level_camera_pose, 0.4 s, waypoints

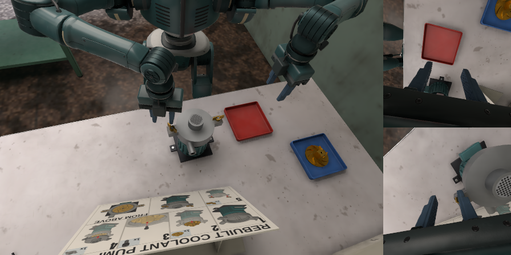R -46 538 337, 0 100 -1, 100 0 -7, 39. L 288 471 417, 0 100 0, 29 0 -96, 56. Base. Camera 705, 6 86 50, 100 -7 0
R488634334500600499600500493039 L572618354500600500529500404056 B500500500

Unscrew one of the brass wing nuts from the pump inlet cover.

R487634323500600500600500493038
